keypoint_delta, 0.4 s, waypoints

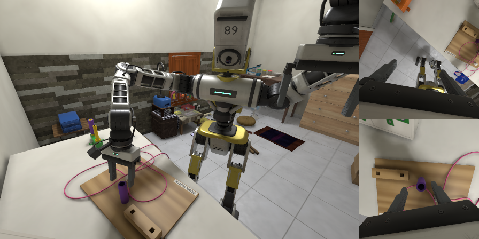R -183 411 392, -6 98 -16, -93 0 36, 61. L 294 117 331, 0 100 0, -90 0 43, 110. Base. Camera 526, 1 43 90, 100 -2 0

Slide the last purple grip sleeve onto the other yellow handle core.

R497545502497501499497500499 L500500500 B500500500
